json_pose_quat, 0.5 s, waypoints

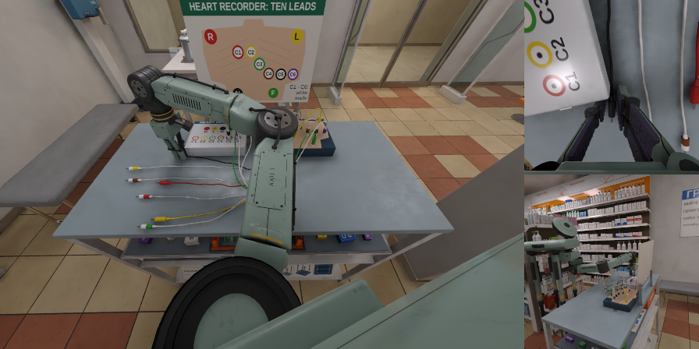R 785 82 901, 0 0 -100, -83 55 0, 17. Base. Camera 228 -27 1344, 60 -23 -76, -36 -93 0
{"arm": {"position": [0.785, 0.082, 0.901], "rotation": [0.001, -0.474, 0.881, 0.000], "gripper": 0.017}, "base": [0.000, 0.000, 0.000]}

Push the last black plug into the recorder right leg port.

{"arm": {"position": [0.785, 0.082, 0.897], "gripper": 0.000}}
